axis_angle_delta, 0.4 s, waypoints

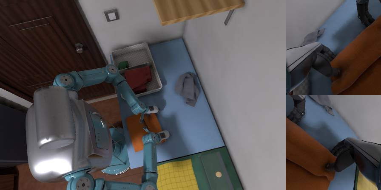R 462 -107 822, -9 0 -100, 100 0 -9, 40, tips 15 20 124, 21 74 125, 4 74 125. L 455 69 821, -9 0 -100, -100 0 9, 39, tips 15 -20 124, 21 -74 125, 4 -74 125. Base. Camera 367 -256 2044, 5 37 -93, 95 -32 -7

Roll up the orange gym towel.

right position: 0.0 0.0 -0.2; gripper: 4.1; thumb: 0.0 -0.2 0.1; index: 0.0 0.0 0.0; middle: 0.0 0.0 0.0
left position: 0.0 0.0 -0.2; gripper: 4.1; thumb: 0.0 0.2 0.1; index: 0.0 0.1 0.0; middle: 0.0 -0.1 0.0
base: 0.0 0.0 0.0
